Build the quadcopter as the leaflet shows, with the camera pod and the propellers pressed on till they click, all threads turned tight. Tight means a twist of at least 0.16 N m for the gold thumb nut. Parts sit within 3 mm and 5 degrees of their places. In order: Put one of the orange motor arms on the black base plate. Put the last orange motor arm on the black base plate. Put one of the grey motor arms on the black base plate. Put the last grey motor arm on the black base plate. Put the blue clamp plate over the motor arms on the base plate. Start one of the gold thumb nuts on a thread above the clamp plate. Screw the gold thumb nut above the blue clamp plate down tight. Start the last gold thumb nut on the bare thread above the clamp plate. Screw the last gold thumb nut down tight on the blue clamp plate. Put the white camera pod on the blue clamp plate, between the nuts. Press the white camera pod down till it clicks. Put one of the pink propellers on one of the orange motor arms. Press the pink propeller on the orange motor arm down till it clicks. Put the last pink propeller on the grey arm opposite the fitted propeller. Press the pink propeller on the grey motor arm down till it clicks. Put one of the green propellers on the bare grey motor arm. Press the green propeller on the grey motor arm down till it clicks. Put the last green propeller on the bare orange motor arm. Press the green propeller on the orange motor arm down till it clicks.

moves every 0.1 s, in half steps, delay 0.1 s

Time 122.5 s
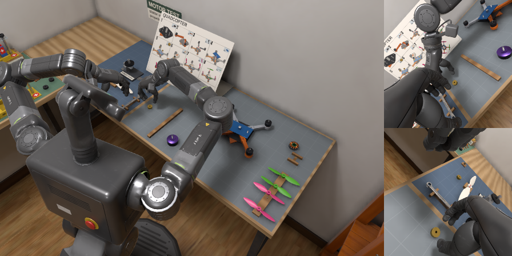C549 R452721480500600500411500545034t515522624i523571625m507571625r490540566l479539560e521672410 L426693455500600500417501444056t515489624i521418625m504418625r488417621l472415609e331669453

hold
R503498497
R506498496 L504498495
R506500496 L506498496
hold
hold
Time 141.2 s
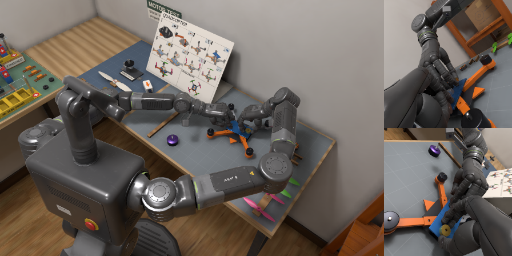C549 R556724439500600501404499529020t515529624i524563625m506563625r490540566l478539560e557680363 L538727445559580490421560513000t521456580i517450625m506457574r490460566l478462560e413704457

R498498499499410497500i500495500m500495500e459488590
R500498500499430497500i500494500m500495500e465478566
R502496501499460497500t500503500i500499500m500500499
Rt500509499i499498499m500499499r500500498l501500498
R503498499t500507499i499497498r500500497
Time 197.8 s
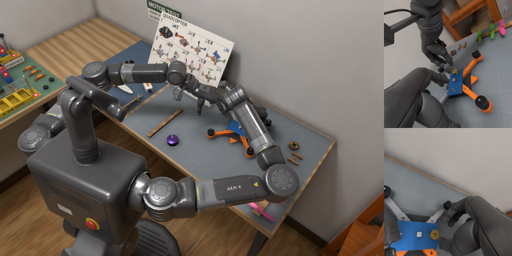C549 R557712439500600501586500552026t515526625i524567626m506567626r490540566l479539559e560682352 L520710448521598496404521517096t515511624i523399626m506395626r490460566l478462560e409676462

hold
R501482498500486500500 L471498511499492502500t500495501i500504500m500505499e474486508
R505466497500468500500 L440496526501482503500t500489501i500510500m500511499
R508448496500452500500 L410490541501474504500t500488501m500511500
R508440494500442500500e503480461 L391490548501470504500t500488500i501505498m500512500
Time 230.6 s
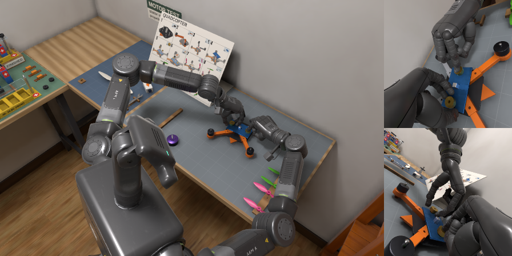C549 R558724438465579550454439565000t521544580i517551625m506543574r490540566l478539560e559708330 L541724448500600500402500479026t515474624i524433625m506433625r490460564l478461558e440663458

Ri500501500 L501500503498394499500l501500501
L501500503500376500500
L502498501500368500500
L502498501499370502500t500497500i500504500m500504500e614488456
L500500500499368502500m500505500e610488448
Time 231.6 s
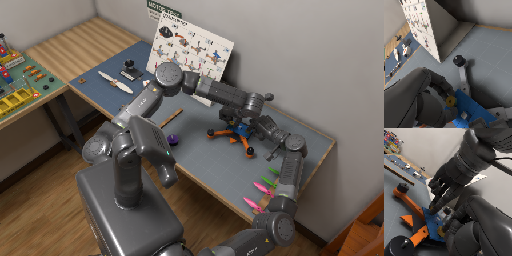C549 R558724438465579550454439565000t521544580i517551625m506543574r490540566l478539560e559708330 L541724448500600500561500421016t515470624i524438626m506439626r490460566l479461560e480660440

Lt501496499i500505499m500503498r500500497l500500497
Li500505499m500504499
L500500500500504500500t500498500m500502500r500500497l500500497
L499500502500540500500r500500497e475482513
L499500502500588500500t500497499m500503499l500499498
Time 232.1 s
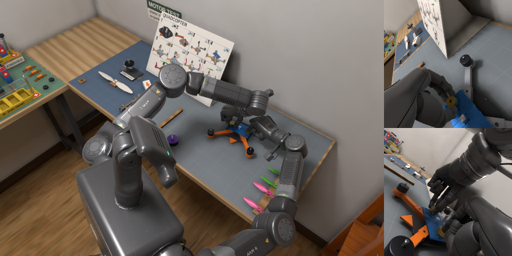C549 R558724438465579550454439565000t521544580i517551625m506543574r490540566l478539560e559709330 L541724448500600500568500427015t515469624i524438626m506439625r490460563l479461557e482660438

L499500502500620500500r500499498e420470545
L500500500500630500500l501499499
Ri500501500 L500500500498630499500r500499498e394490553
L500500500499630497500l500500499
L501500498501624498500m500502499e394516545
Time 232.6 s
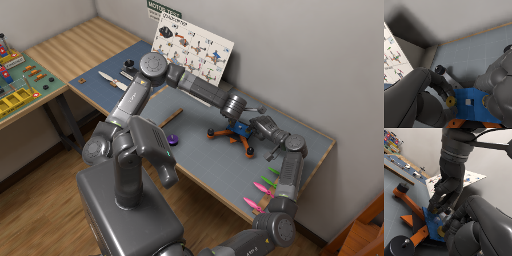C549 R558724438465579550454439565000t521544580i517551625m506543574r490540566l478539560e559709330 L541724449500600500471499404015t515469624i524438625m506440625r490459560l479459554e458655451

L501500498501620498500
L501500498500608500500m500503499e424524525
L501500498498596499500
Ri499502500 L501498496498586499500
L501500498498582499500
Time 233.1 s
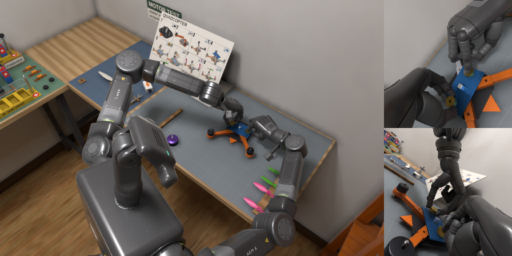C549 R558723438465579550454439565000t521544580i517550625m506543574r490540566l478539560e559709330 L541724449500600500408500460015t515468624i524438625m506439625r490459559l478459554e443660456

L501500498500580500500t502497500
L501500498498578499500e505554510
L501500496498580499500
Ri499502500 L501500498498588499500t501496499
L501500496499596502500
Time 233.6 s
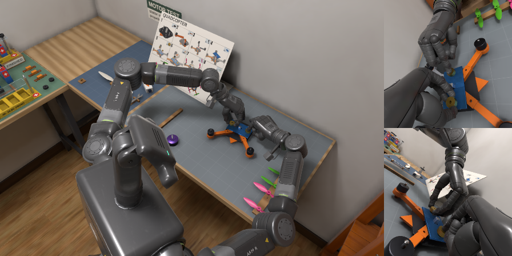C549 R558723438465579550454439565000t521544580i517550625m506543574r490540566l478539560e559708330 L541724449501600500404500527014t516469624i524439625m506440625r490459559l478459554e441671459

Ri499503500 L499500497499604502500
L499500497500616500500
L499500497500628500500e627512456
L499500497500632500500
L499498497500610500500t500498500i500501500m500501500
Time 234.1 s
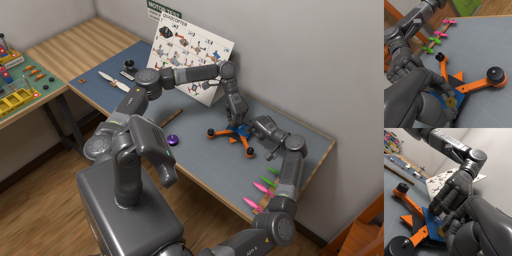C549 R558724438465579550454439565000t521544580i517551625m506543574r490540566l478539560e559708330 L541724449501600500464500593014t516469624i524439625m506440625r490459559l478459554e462679454

L499500497499564502500t500499500i500499500m500499500
Lt499500500m500498500
Lt499500499i500497500m500497500
L499500502502474501500t499501499i500497500m500497500
L499500502502428501500t500501499i500497500m500497500e421496547
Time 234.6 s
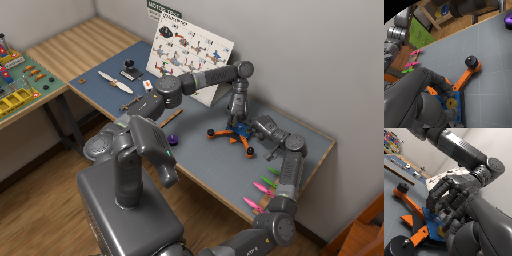C549 R558724438465579550454439565000t521544580i517551625m506543574r490540566l478539560e559709330 L541724448501600499515501599018t516472625i524438625m506439625r490459559l478459554e478679445

L499500504502388501500t500502500i500497500m500497500
L497500503500372500500e362492559
L497498501498374499500t499500500i500498500m500497500r500500502l500500502
L499498502499382497500l501501503e394476527
Ri499502500 L500498500499394497500m500497501e420460513
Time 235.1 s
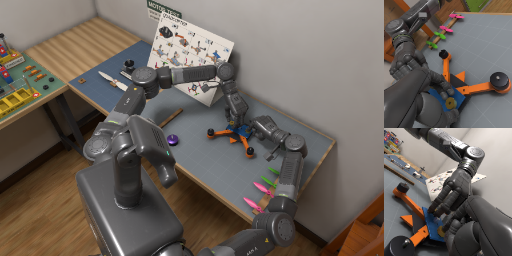C549 R558724438465579550454439565000t521544580i517551625m506543574r490540566l478539560e559709330 L541724448499600501436499577024t516474624i524434625m506435625r490459559l478459554e453677457

L500500500499404497500m500497501r500500502l500500501
L500498500499414497500m500499500l500500502e465456499
L500500500498420499500r500500502
L500498500498420499500r500500502e496454492
Ri500501500 L500500500498418499500i500499500r500500502l500500501e509472492
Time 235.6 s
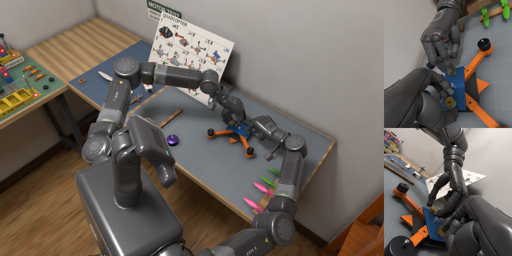C549 R558724438465579550454439565000t521544580i517551625m506543574r490540566l478539560e559708330 L541724448500600500400500507026t515474624i524433625m506432625r490459563l478460558e440667459

Re494508504 L502498501500418500500r500500502l500500501e520504498
L502500501500410500500e540534501
L503498503500394500500r500501501e563528494
L501502503498378499500r500501501l501501501
L502498501500372500500e604488467
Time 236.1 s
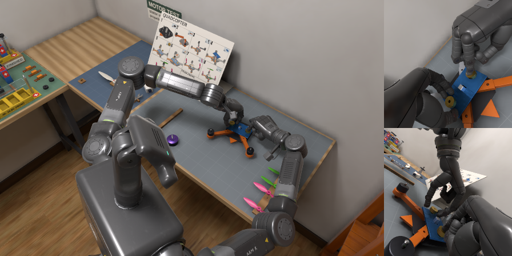C549 R558724438465579550454439565000t521544580i517550625m506543574r490540566l478539560e559709330 L541724448500600500430500428026t515474624i524432625m506432625r490459565l478460559e451668457

L502500501499368502500t500497500i500504500m500504500e615480454
Ri499502500 L500500500499368502500m500505500
L498502499499368502500t500497500i500504500m500505500e607482439
L498502499499368504500t500497500i500504500m500505500e600456424
L500496500499386502500i499500500m500505500e582452426
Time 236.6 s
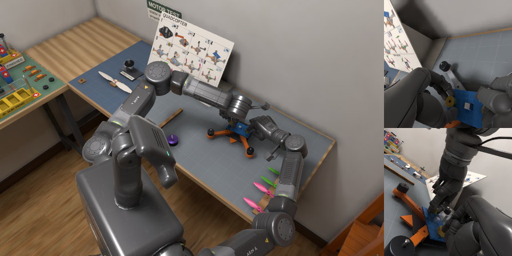C549 R558724438465579550454439565000t521544580i517551625m506543574r490540566l478539560e559708330 L541724448501600499523499403019t515471624i524436625m506437625r490460566l479461560e472665447

L500494500500434500500t500497500m500500499
L500498500500476500500t500497500m500500499
Lt500497500
Lt500499500i500501500m500502500
Ri500501500 L497500501t501496499i500503499m500504499r500500498l500499498
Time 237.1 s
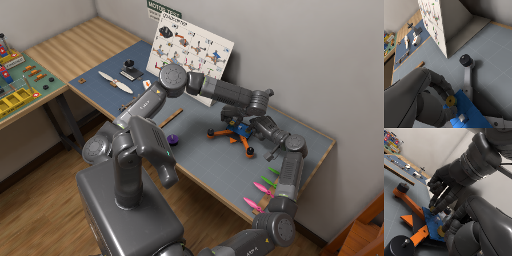C549 R558724438465579550454439565000t521544580i517551625m506543574r490540566l478539560e559709330 L541724448501600500569500428016t515468624i524436625m506438626r490460566l479461559e482660438

Lr500500497l500500497
Ri500500499 L499500502500520500500t500495499i500504499m500504499r500500497e492490504
L499500502500564500500r500500497l501500497
L499500502500606500500r500500497e433466536
L499500502500626500500
L499500502500630500500t501496499i499502500r500499498l500499499e401482551
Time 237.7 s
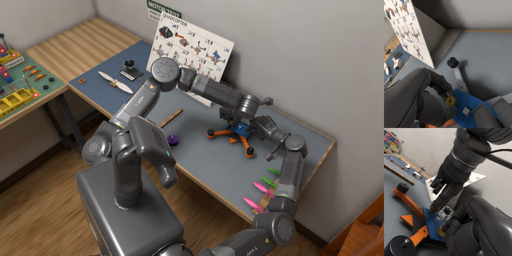C549 R558724438465579550454439565000t521544580i517551625m506543574r490540566l478539560e559708330 L541724448500600500515500401014t515467624i524437625m506438626r490460561l479461555e471655444

L499500502498630499500
L500500500498628499500t501495499l500499499e391508548
L501500498501620498500r499499499
L501500498501614498500t500496499i500501500m500502499
L503500499501600498500r500499500
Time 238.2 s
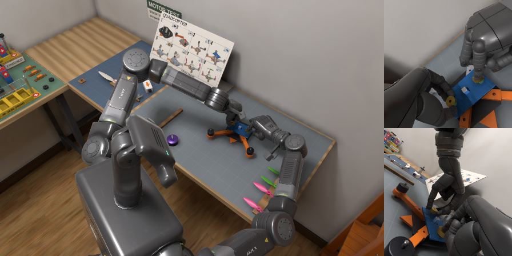C549 R558723438466579550454439565000t521544580i517550625m506543574r490540566l478539560e559708330 L540724449500600500427500432015t515467624i523437626m506438626r490459559l479459554e451656453

L503500499499590497500i500502499r500500501l500500501e455524514
L503500499499582497500m500503499
L503500499500580500500t502495498
Ri499502500 L503500497500578500500r500500499l500500499e494554513
L501500498500580500500e504566512
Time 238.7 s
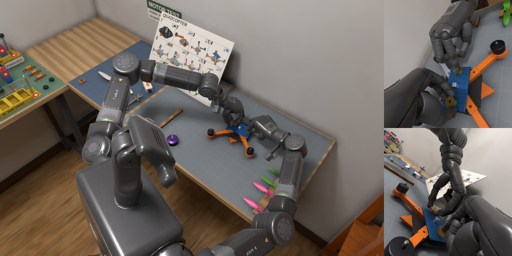C549 R558723438465579550454439565000t521544580i517550625m506543574r490540566l478539560e559708330 L541724449500600500400500499015t514468624i524438625m506439625r490459560l478459555e440663458

L501500498500582500500
L501500496500588500500
L501500496500596500500
L501500496500608500500
L501500496500620500500e612516468
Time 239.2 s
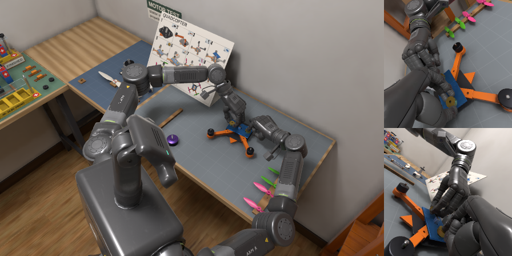C549 R558723438465579550454439565000t521544580i517550625m506543574r490540566l478539560e559708330 L541724449501600500434500575015t516468624i524438625m506439625r490459559l478459554e451678458

L499500496499628502500
Ri499502500 L499500496501630503500t500495499
L499500496501596503500t500498500m500501500
L497498495501550503500t499500500i500499500m500499500
Lt499500499m500498500
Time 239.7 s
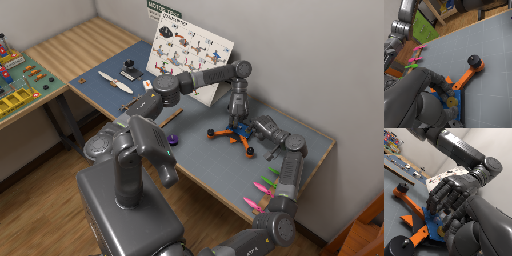C549 R558724438465579550454439565000t521544580i517551625m506543574r490540566l478539560e559709330 L541724448501600499513500599017t517471625i524438625m506440625r490459559l478459554e477679446

L496500501501500503500t499500499i500497500m500497500
L497500501501462503500t500501499i500497500m500497500e460496525
L499500502499414502500t500501500i500497500m500497500
L497500503500382500500i500499500e371494564
L497498503498370499500
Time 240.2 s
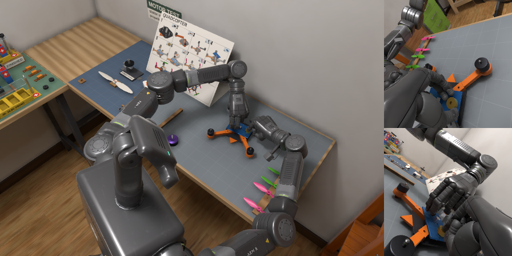C549 R558724438465579550454439565000t521544580i517551625m506543574r490540566l478539560e559709330 L541724448500600500478500598023t516473624i524434625m506436625r490459559l478459554e470678450

L498498499498376499500
L500500500498388499500t500499500e406472521
L501498498499398497500m500497500r500500501l500500501e429454510
L500498500499408497500
L500498500499416497500t499501500i500499500r500501503l501501503
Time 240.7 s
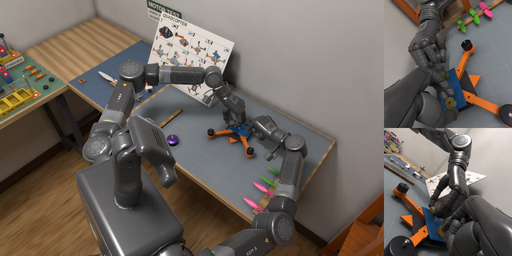C549 R558724438465579550454439565000t521544580i517551625m506543574r490540566l478539560e559709330 L541724448500600500407500537023t516472624i524434625m506434625r490459560l478459554e444673459

L500500500498420499500r500501504l501502503e487454494
L501500498498420499500r500501504l501501503e499464489
L500500500499418502500e512494496
L502500501500418500500r500500502l500500502e523522501
Ri500501500 L501498503500408500500e542532500
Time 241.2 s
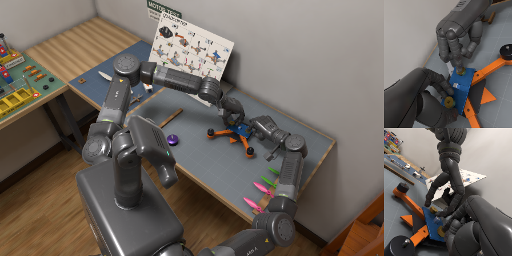C549 R558724438465579550454439565000t521544580i517551625m506543574r490540566l478539560e559709330 L541724448500600500405500468025t515473624i524433625m506433625r490460565l479461558e440665458

L501500503500392500500
L501500503500378500500
L502500501500372500500e605478464
L502498501500370500500t500496500i500503500m500504500e611476453
L502498501499370502500e609484446
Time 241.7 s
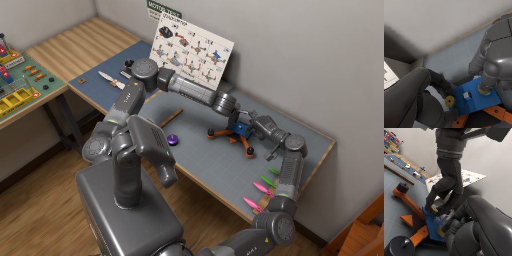C549 R558724438465579550454439565000t521544580i517551625m506543574r490540566l478539560e559708330 L541724448501600499473500404025t515473624i524433625m506433625r490460566l479461559e457667454

L500500500499368504500t500496500i500503500m500505500e609476433
L498502499499368504500t500497500i500503500m500505500e600464424
L498496499499396502500t500497500i500499500m500505500e572470438
L500496500500444500500t500501500i500499500m500501499
Lt500496499i499502500m500502499r500500499l500500499
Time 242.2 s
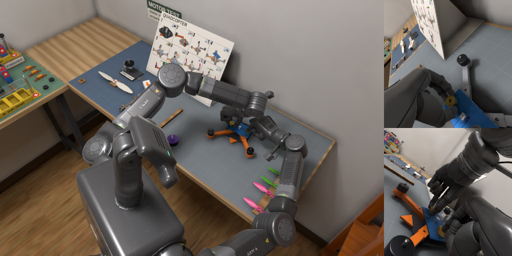C549 R558724438465579550454439565000t521544580i517551625m506543574r490540566l478539560e559709330 L541724448500600500567500426016t515468624i524436625m506438626r490460566l479461559e481660439

Lt500497499r500500497l501500498
Ll501500497
Lm500502499r500500497
Ri499500499 Li500502499r500499498l500499498
L499500502
L499502502r500499499
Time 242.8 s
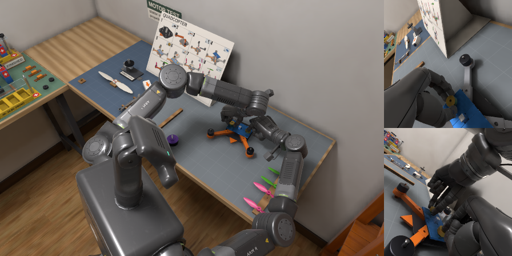C549 R558724438465579550454439565000t521544580i517551625m506543574r490540566l478539560e559709330 L541724448500600500569500427015t515468624i524436625m506439625r490459561l479460555e482660438

hold
Ri500500499
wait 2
L499500502500550500500e471480516
L499500502500600500500
L499500502501626498500e414468547
L499500502501628498500t500497499m500503499
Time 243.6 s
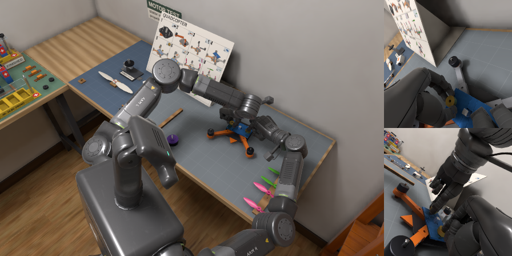C549 R558724438465579550454439565000t521544580i517551625m506543574r490540566l478539560e559708330 L541724448500600500532500405015t515468624i524436625m506438625r490459561l479460555e477657441

L500500500500630500500t501496499i500502500r500500499l500500499e396494552
L500500500500628500500l500499499
L502500501500624500500r499499499e397514541
L503500499499616497500t501497500i500501500m500502500
L503500499499604497500
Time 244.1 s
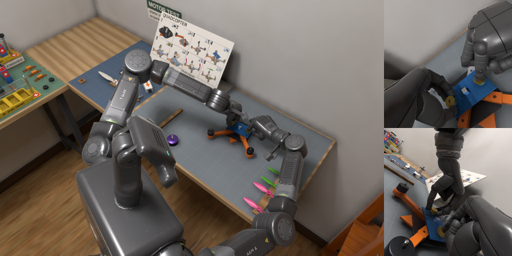C549 R558723438466579550454439565000t521544580i517550625m506543574r490540566l478539560e559709330 L541724449499600500431500428015t515468624i524437625m506439625r490459560l478459554e452657453

L501500498501592498500
L503500499501584498500l501501500e465522509
L503500499500580500500t501496499m501502499
L503500497500578500500e492542510
L503500497500578500500e504564512
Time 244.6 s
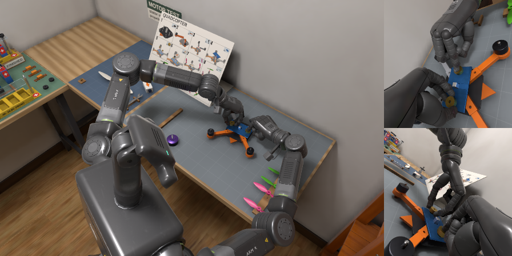C549 R558723438465579550454439565000t521544580i517550625m506543574r490540566l478539560e559708330 L541724449500600500400500495015t515468624i524438625m506439625r490458560l479460554e440663458

Ri499501500 L501500498500580500500t501495498i499501499r500500499l500499499
L501500498500588500500t501494498
Ri499502500 L501500496500594500500
L501500496500604500500
L499500496500616500500e602520473
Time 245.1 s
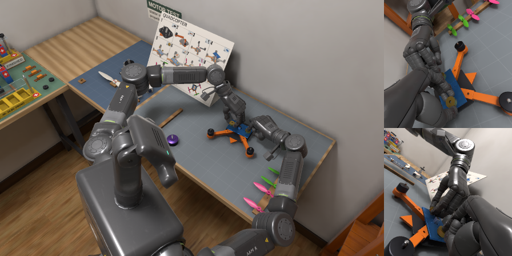C549 R558723438465579550454439565000t521544580i517550625m506543574r490540566l478539560e559709330 L541724449501600500423500563015t516469624i523438625m506439625r490458559l478459553e446676459

L499500496499626502500
L501500496501632503500
L499500496499612502500t500497500m500501500
L497500495499566502500t499500500i500501500m499500500
L497500497501524503500t499500500i500499500m500498500
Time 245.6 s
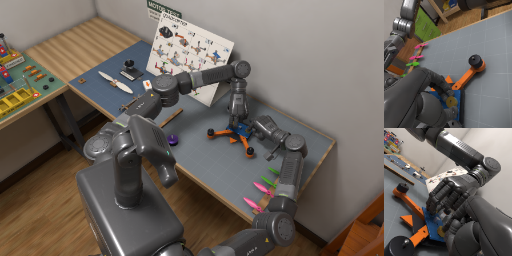C549 R558724438465579550454439565000t521544580i517551625m506543574r490540566l478539560e559708330 L541724449502600499510501600016t517470625i523438625m506440625r490458559l478459553e475679448

L497500501t499500499i500498500m500497500
L497500501501476503500t499501499i500496500m501497500e478494516
L499500502501428503500m500497500
L497500503499390502500t499501500i500499500e377496564
L495498503500372500500
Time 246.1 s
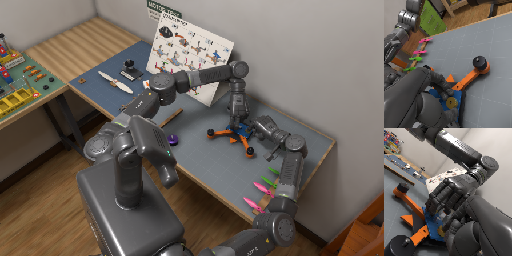C549 R558724438465579550454439565000t521544580i517551625m506543574r490540566l478539560e559709330 L541725449500600500474500597023t515473624i523434625m506436625r490458559l478459553e465679453

L496498501498374499500i500501500
L500498500499386497500t500499500e401476526
L502502501499398497500e424460512
L502502501498408499500
L500500500498416499500i500499500m500497500r500500502l500500501
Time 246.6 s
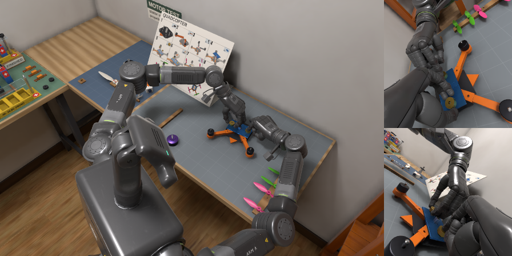C549 R558724438465579550454439565000t521544580i517551625m506543574r490540566l478539560e559708330 L541725449500600500406500535022t515472624i523435625m506435625r490458559l478459553e442672459

L500498500500418500500t500501500r500501504l501502503e483452494
L501498498500420500500i500498500r500501505
L503498499498420499500r500502503l501501504e508482494
L502500501498420499500r500500502l500500503e516518501
L501500503500414500500i501499501r500500502l500500502e528536503
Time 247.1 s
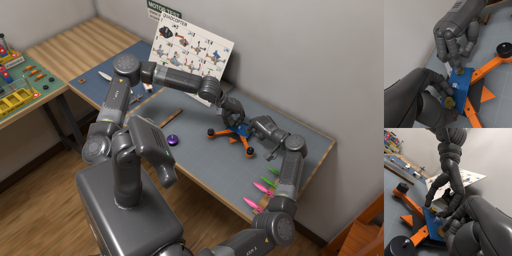C549 R558724438465579550454439565000t521544580i517551625m506543574r490540566l478539560e559708330 L541725448500600499405500467025t515473624i523433625m506433625r490460564l479461558e441666458

L501498503500398500500l500500501
L502498501500384500500
Ri500501500 L502500501500372500500
L502500501499370502500t500498500i500504500m500503500e611480457
L500500500499368502500t500496500i500506500m500504500
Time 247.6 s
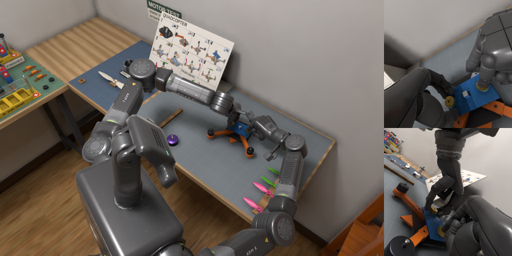C549 R558724438465579550454439565000t521544580i517551625m506543574r490540566l478539560e559708330 L541725448501600499464500407025t515473624i524433626m506433625r490460566l478461559e455668455

L499500502501368504500i500506500m500504500e606484441
Ri500500499 L498502499499368504500t500496500i500506499m500504500e603464427
L498500499499382502500t500497500i499500500m500505500e589454424
L498498499500424500500t500499500m500499500e553472450
Lt500498499i499503499m500502499
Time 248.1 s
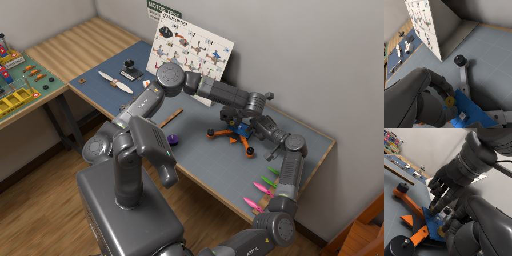C549 R558724438465579550454439565000t521544580i517551625m506543574r490540566l478539560e559709330 L541725449501600500564500423016t515469624i524438626m506437626r490460566l478461559e480661440

L498500499t500496499r500500497l501500498
L498500499t500496499i500505499m500504499
Lm500503499r500500497l501500497
L500500500500530500500r500500497
L500500500500578500500t500496499l500500498e456472525
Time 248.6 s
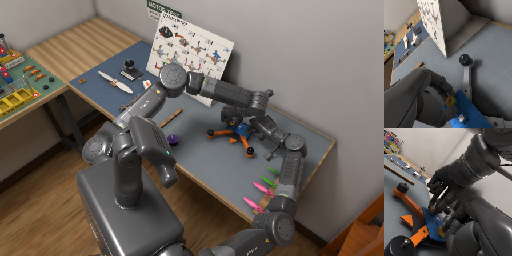C549 R558724438465579550454439565000t521544580i517551625m506543574r490540566l478539560e559708330 L541725449501600500568499426015t515468624i525439626m506437625r490460562l479461556e482660438

Ri500500499 L499500502500616500500r500499498l500499498
L499500502500630500500i499504499
L500500500500630500500e398488552
L500500500500628500500r500499499l500499499
L501500498500624500500e394510545
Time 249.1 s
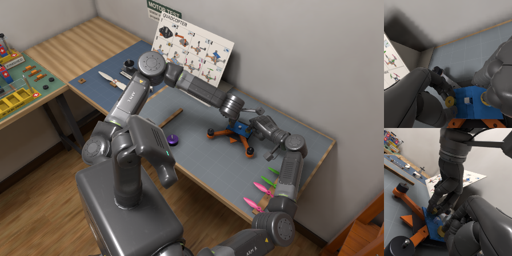C549 R558724438465579550454439565000t521544580i517551625m506543574r490540566l478539560e559708330 L541725449500600500475500403015t515468624i524439626m506437625r490459560l479460554e465654448

L501500498501620498500
L501500498501610498500
L500500500499596497500e440526520
L500500500498586499500
L499500502500580500500
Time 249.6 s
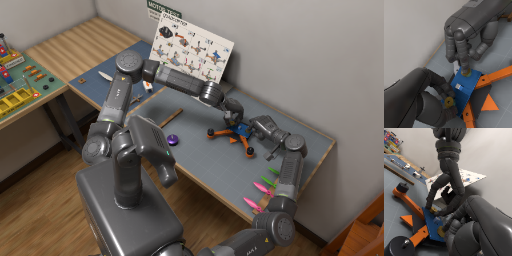C549 R558724438466579550454439565000t521544580i517551625m506543574r490540566l478539560e559708330 L541725448500600499405500470014t515468624i524440625m506437625r490458559l478459554e442660457

L501500503501578498500
L502500501501576498500e494556513
L499500502501576498500
L499500502500582500500
L502500501502590501500
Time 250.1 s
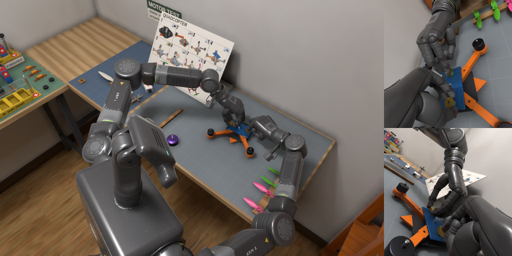C549 R558724438466579550454439565000t521544580i517551625m506543574r490540566l478539560e559709330 L541725448500600500407501536014t517469624i524441625m506438625r490458559l478459554e442672459

L502502501502596501500
L502502501500610500500
L502502501500624500500t496495499m500499500e620520464
L503502499502632501500
L501502496501628503500t498496499i499502499
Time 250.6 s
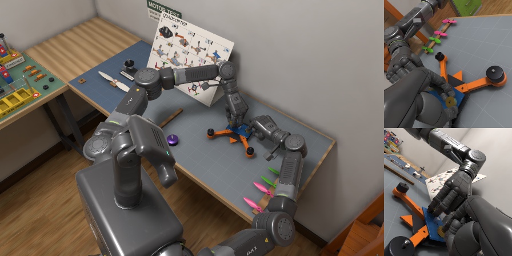C549 R558724438465579550454439565000t521544580i517551625m506543574r490540566l478539560e559709330 L541725449502600500464501593015t517469624i524440626m506438625r490458559l478459554e458678456

L499502496501590503500t499498499i500501500m500501500
L499502497501542503500t500500499i501500500
Lt498500500i500499500m500499500
L498502499501496503500t498500500i500498500m500498500
L498502499501456503500t499501500i500497500m500497500e454496529
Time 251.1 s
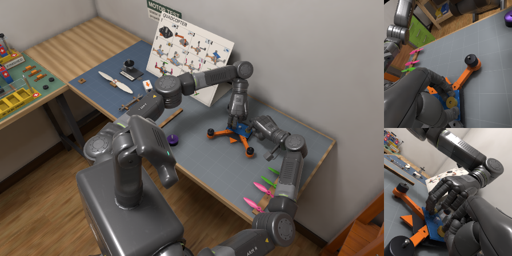C549 R558724438465579550454439565000t521544580i517551625m506543574r490540566l478539560e559709330 L541725449502600499514500599018t518471624i524439625m506438625r490458559l478459554e477679446

L498502499501412503500t499503500i500496500m500496500
L496502501499384502500i500496500e373494563
L496502501499378502500
L498500499497382501500i500497501
L502502501498390499500t500499499e406474521
